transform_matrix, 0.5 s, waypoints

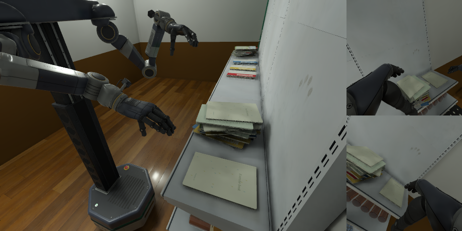R 543 -166 136, 39 2 -92, 92 4 39, 96, tips 15 -12 123, 21 106 124, 4 106 125, -13 107 121, -28 104 102. L 499 196 323, 27 -52 -81, -90 16 -40, 96, tips 15 12 123, 21 -106 124, 4 -106 125, -13 -107 122, -28 -104 102. Camera 772 -516 452, -36 76 -53, 92 39 -6
right matrix: -0.049 0.918 0.393 0.543 0.999 0.043 0.025 -0.166 0.006 0.393 -0.919 0.136; gripper: 0.096; thumb: 0.015 -0.012 0.123; index: 0.021 0.106 0.124; middle: 0.004 0.106 0.125; ring: -0.013 0.107 0.121; little: -0.028 0.104 0.102
left matrix: -0.333 -0.904 0.269 0.499 -0.841 0.156 -0.519 0.196 0.427 -0.399 -0.811 0.323; gripper: 0.096; thumb: 0.015 0.012 0.123; index: 0.021 -0.106 0.124; middle: 0.004 -0.106 0.125; ring: -0.013 -0.107 0.122; little: -0.028 -0.104 0.102

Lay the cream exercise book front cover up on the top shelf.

right matrix: -0.057 0.911 0.408 0.532 0.998 0.049 0.030 -0.168 0.007 0.409 -0.912 0.138
left matrix: -0.334 -0.904 0.269 0.500 -0.840 0.156 -0.519 0.196 0.427 -0.399 -0.811 0.322
